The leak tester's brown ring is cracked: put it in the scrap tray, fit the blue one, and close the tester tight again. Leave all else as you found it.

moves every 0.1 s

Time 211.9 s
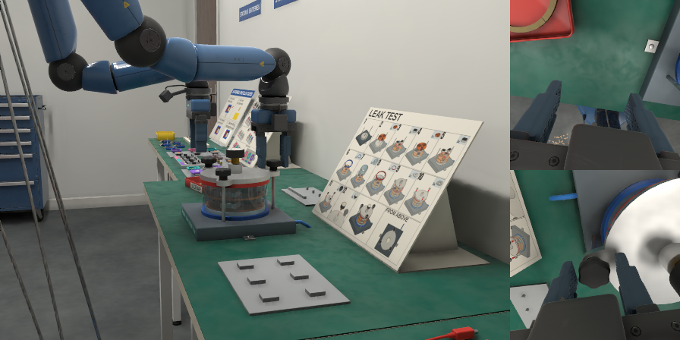C510 R510553552500600500406500466046e445485507 L462550596500600500528500404075e384499583

hold
hold
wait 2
R500489500
R500478498500499500529
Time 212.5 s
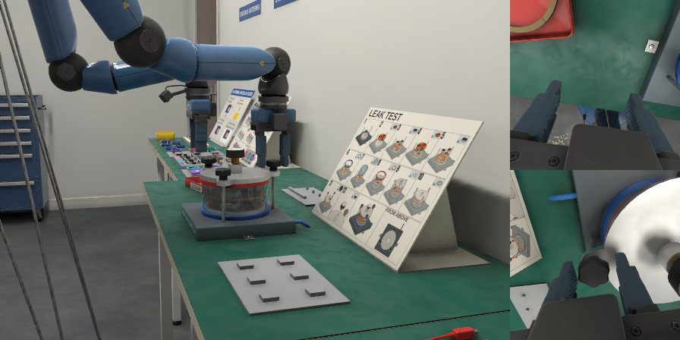C510 R510552552500600500406500466046e444485507 L462550597500600500528500404075e384499583

R499475488500492500500
R497479476500483500500
R495491459500471500500
R494502445500460501500
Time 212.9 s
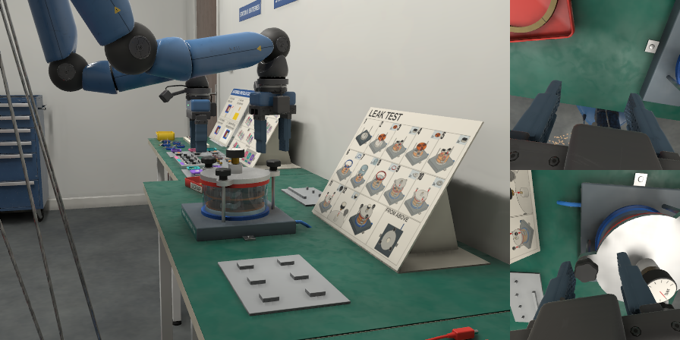C510 R509543542501600500418501443057e440490501 L462550597500600500528500404075e384499583

R493508437500455501500
R493509436500454500500
R492508437499454500500
R492508439499456500500
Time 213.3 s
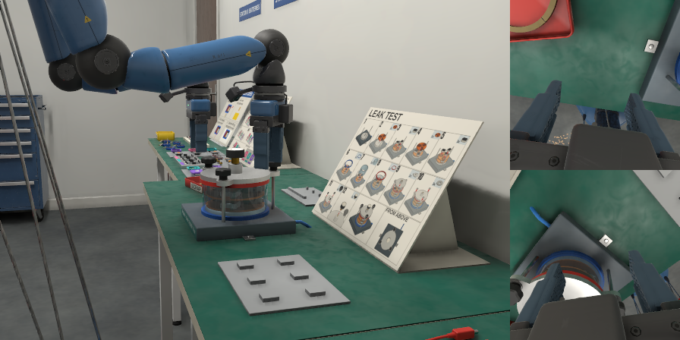C510 R507547514500600501473501404075e431496488 L462550596500600500528500404075e384499583

R494507446499461500500
R495506455499468500500
R496504469499477500500
R498503481499486500500
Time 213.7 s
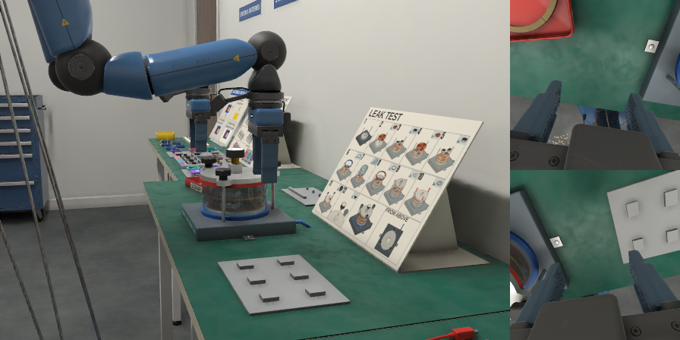C510 R504549495500600501522501402075e426498482 L462550596500600500528500404075e384499583

R499502490499493500500
R499501496500497500500
hold
R500499500
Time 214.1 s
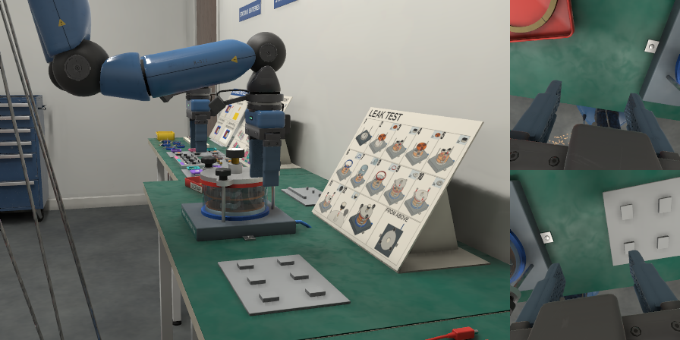C510 R504550492500600501528500404075e425498481 L462550597500600500528500404075e384499583

hold
hold
hold
R500500500
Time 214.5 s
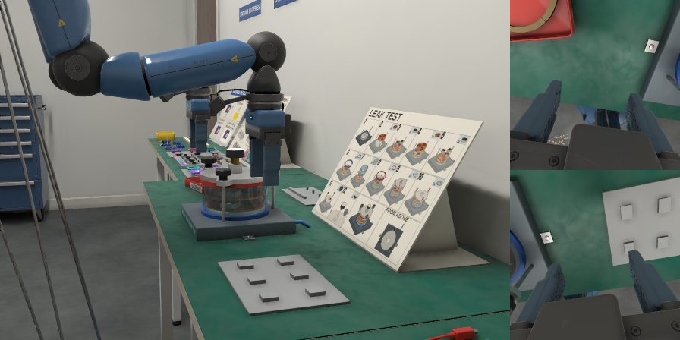C510 R504549492500600500528500404075e425498481 L462550596500600500528500404075e384499583

hold
hold
hold
hold
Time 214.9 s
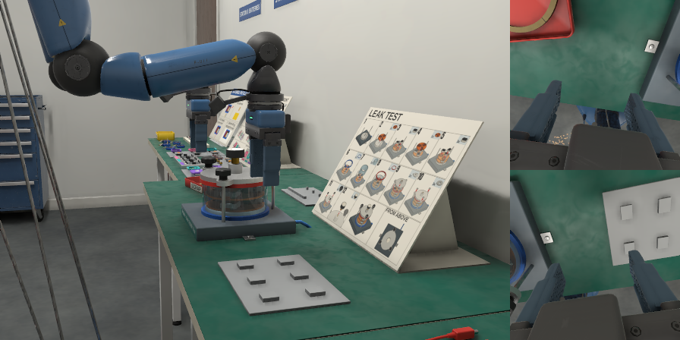C510 R504549492500600500528500404075e425498481 L462550597500600500528500404075e384499583

done
